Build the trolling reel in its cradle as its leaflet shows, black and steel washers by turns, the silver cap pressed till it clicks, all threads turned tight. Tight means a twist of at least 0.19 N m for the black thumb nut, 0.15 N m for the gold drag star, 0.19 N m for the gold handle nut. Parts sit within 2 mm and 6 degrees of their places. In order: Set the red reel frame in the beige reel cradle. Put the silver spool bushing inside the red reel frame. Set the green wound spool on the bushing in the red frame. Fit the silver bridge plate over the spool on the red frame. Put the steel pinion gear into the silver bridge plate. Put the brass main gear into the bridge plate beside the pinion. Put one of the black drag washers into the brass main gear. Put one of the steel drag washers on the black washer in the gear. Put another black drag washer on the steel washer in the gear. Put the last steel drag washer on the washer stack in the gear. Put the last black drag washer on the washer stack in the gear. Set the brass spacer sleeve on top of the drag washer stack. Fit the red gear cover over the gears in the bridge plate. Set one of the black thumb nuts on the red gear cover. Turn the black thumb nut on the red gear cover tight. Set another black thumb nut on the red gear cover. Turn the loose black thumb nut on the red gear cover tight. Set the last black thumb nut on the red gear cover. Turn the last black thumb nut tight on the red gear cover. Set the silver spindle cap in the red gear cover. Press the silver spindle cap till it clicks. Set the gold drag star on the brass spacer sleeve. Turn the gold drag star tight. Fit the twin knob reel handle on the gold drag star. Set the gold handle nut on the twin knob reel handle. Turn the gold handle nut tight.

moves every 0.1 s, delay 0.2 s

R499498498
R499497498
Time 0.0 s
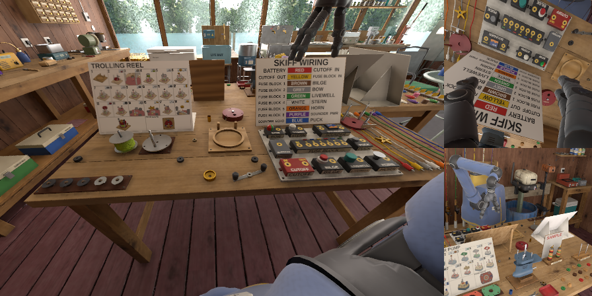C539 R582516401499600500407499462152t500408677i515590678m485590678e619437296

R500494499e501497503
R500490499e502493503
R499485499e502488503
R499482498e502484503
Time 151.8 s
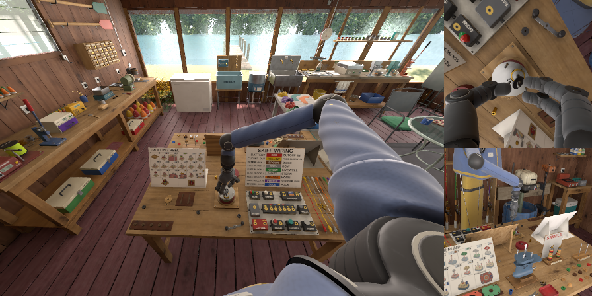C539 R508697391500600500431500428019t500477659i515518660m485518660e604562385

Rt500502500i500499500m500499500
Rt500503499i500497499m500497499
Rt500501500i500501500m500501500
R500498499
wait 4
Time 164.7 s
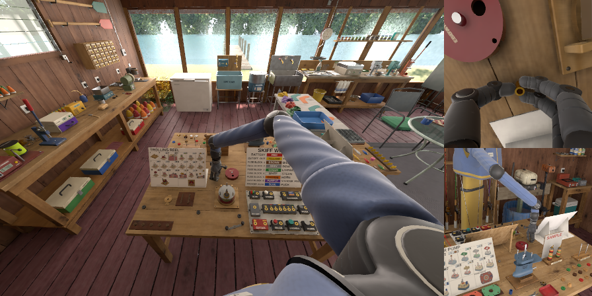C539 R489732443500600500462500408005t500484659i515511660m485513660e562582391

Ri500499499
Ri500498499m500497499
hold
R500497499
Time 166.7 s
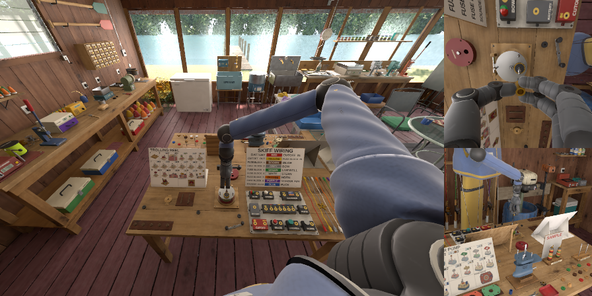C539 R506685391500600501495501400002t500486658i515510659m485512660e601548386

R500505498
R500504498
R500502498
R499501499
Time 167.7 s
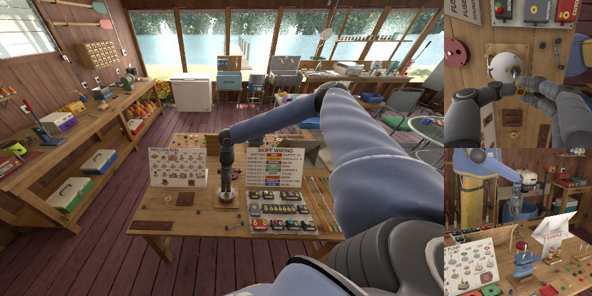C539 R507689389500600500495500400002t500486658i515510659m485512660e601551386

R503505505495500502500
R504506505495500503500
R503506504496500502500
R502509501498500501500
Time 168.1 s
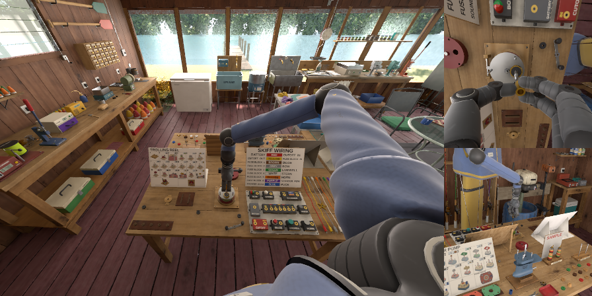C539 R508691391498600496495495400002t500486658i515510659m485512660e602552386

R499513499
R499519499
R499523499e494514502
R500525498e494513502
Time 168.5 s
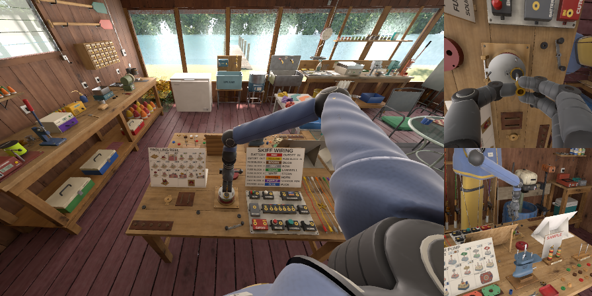C539 R508696392497600493496493400002t500486658i515510659m485512660e603555385

R500523499t500503499m500495497
R500518498
R500512498t500502500m500496498
R499506498t500501500m500499500
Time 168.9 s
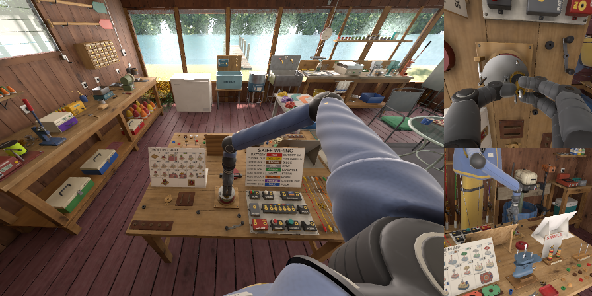C539 R509706392497600493496492400002t500486658i515510659m485512660e601560386

Rt500499499i500501500m500501500
Rt500498499i500503500m500502500
R500498499t500497500i500504500m500503500
Rt500496500i500505500m500504500
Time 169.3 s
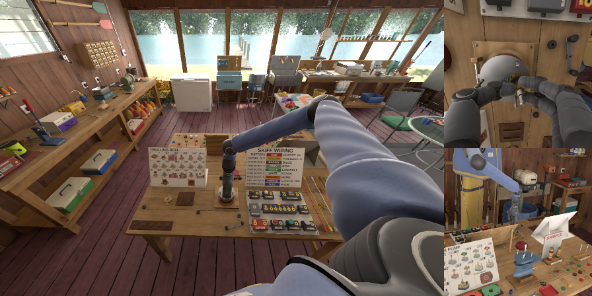C539 R508709392497600493496493400004t500485658i515510659m485513661e600563386

R500499499t500493500i500509500m500508499
Rt500495500m500505499
Ri500505501m500503500
hold
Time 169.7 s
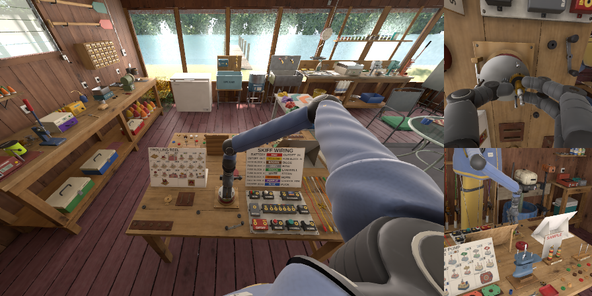C539 R508709392497600493496493400017t500479658i515517659m485519660e600563386

hold
R499491499
R499481499
R499466499
R499457499t500497501i500504500m500503500
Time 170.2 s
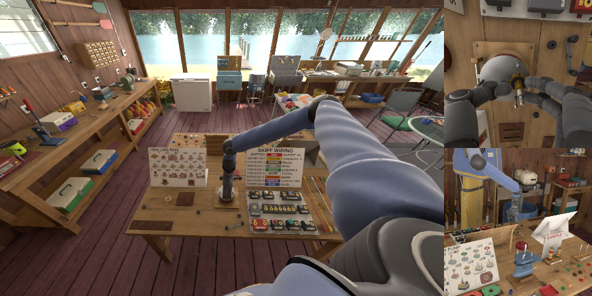C539 R508708392497600493496493400020t500478658i515521660m485521660e600562386

R500464500500501500500t500488502i500512500m500512500e508479498
R500479502500502500500t500484505i500520509m500520509
R500492506499504499500t500481514i500520516m500520516
R502498511500507499500t500474516i500524515m500525515
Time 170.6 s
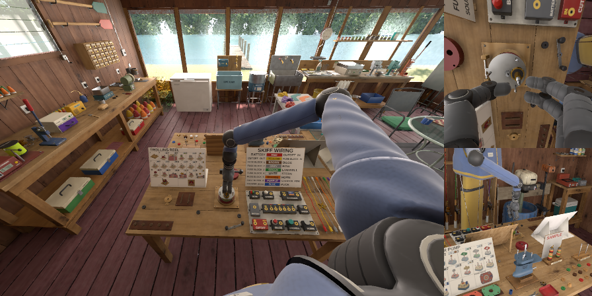C539 R508694392496600494495493400029t500474659i515525660m485524660e604555385

R503499516500510499500t500472511i500525508m500525508
R504498520501513500500t500478504i500521503m500521503
R505498525501516500500i500514500m500514500
R506498527501518499500i500507500m500507500
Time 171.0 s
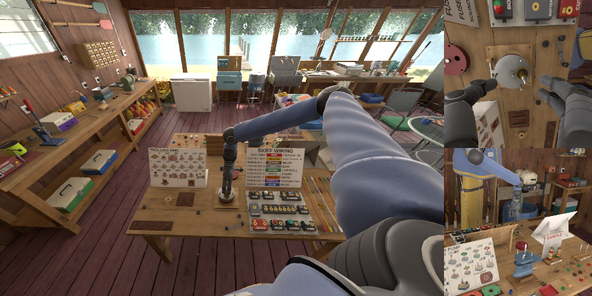C539 R509693397497600493486493401090t500443676i515555678m485555678e605554385

R506498529501520499500t500497500
R506499529502520499500
R506499529502520498500
R506499529501520498500
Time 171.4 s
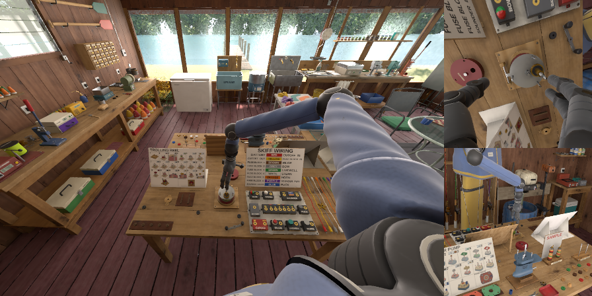C539 R511693408496600495461494408116t500431677i515569678m485569678e606556384

R506498530501520499500e494501503
R506498530501520499500
R505498529502520499500
R506499528501520498500
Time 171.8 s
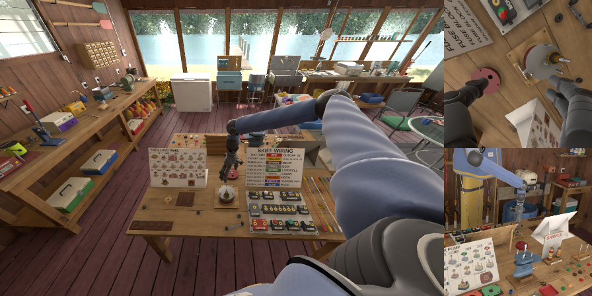C539 R514693421497600497436496423118t500429677i515569678m485569678e605557385

R506498529501520498500
R506499529501520498500
R506504529501520499500
R505511528501519499500
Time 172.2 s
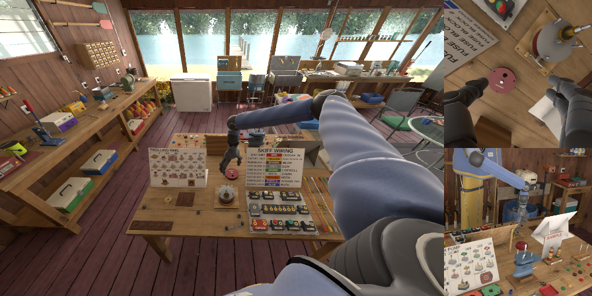C539 R516693434498600499416498445118t500429677i515569678m485569678e602558386

R505526525501516499500e480518506
R505539521501514499500
R504545516501511499500
R502543511501507499500
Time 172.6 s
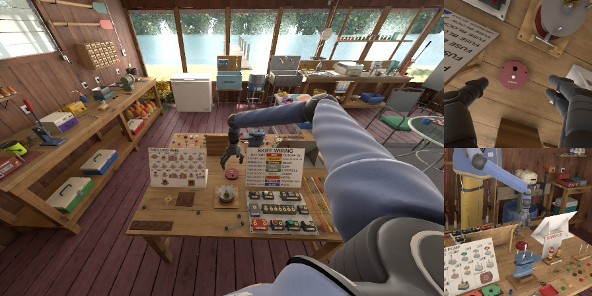C539 R519698446499600499405499470118t500429677i515569678m485569678e596563387

R501532506501504499500
R501519501
R500507499
hold
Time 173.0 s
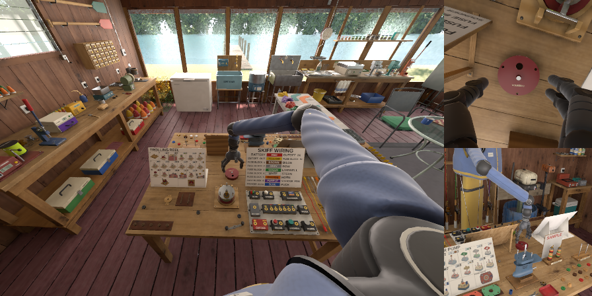C539 R520715452501600499402500482118t500429677i515569678m485569678e588574388

R499498499501500500500
hold
hold
R500499498
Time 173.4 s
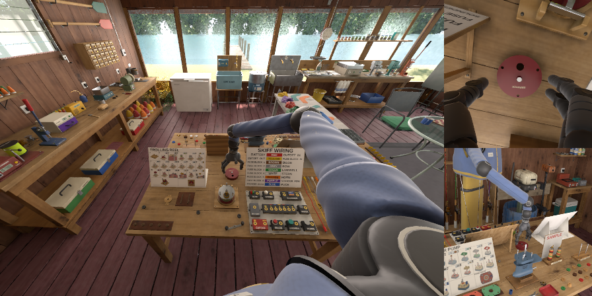C539 R520718453501600500402500482118t500429677i515569678m485569678e588576388

hold
hold
R499505497
R498513496500501501500
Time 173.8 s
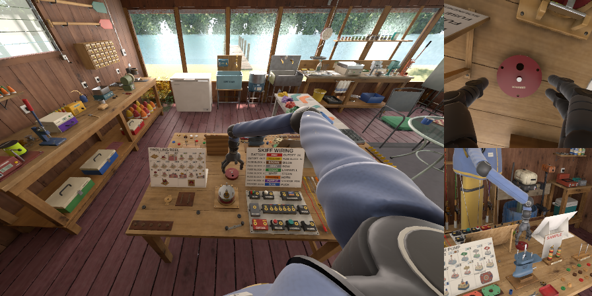C539 R520718452501600500402501482118t500429677i515569678m485569678e588576388

R499521496e489514501
R499522498e487514501
R499517498e490514500
R500512498t500507500i500496500m500496500
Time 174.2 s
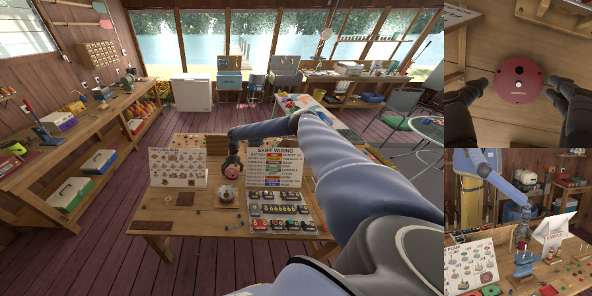C539 R520725452500600499401500483118t500429677i515569678m485569678e587579388

R500505498i500489500m500489500
R500501499m500495500
Rt500497500i500495500m500499500
Rt500503500m500496500
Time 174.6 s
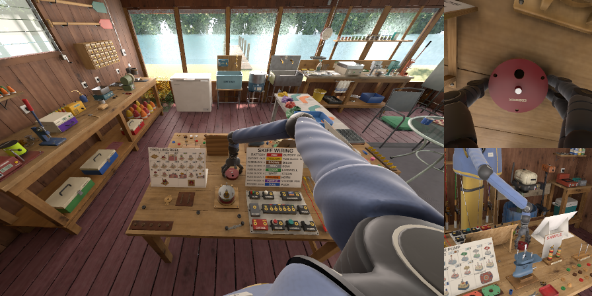C539 R520730451500600500401500483107t500434677i515563678m485564678e585582388

Rt500516501i500489501m500487501
Rt500529499i500481500m500478500
Rt500531498i500478499m500477499
Rt500533497i500476498m500474498
hold
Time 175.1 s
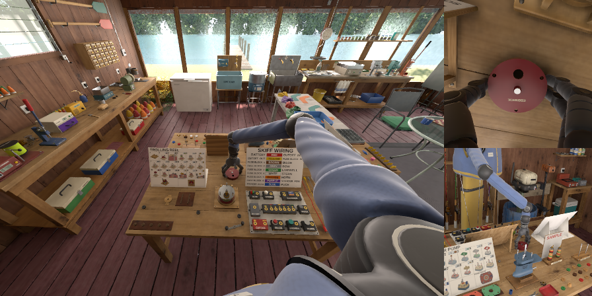C539 R520730452500600500401500483104t500435677i515561678m485562678e585582388

Rt500532498
R499497498t500529498i500478499m500476499
R499491498t500527499i500480499m500478499
R499483498t500525499i500481499m500479499
R499467494t500524499i500482499m500480499
R497454486500501500500t500523500i500483500m500481500
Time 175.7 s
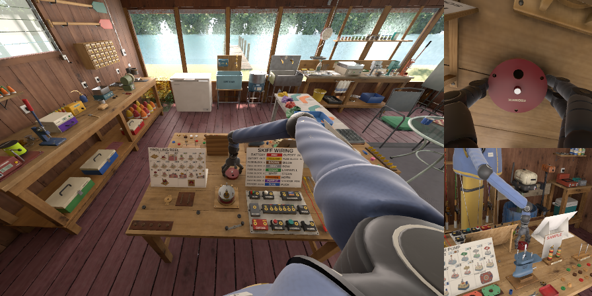C539 R520728451500600500401500483103t500435677i515560678m485562678e585582388

R492446469500503500500t500522500e523471498
R488445453500504500500m500482500
R485444441499506500500
R485446436499508499500
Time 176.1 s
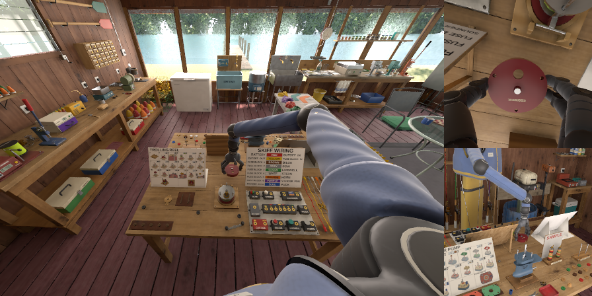C539 R518710443500600501401500485104t500435677i515560678m485562678e594572387

R484454435499509499500e516482495
R484464435498509500500e512486496
R485479439498507500500
R487492447498505500500
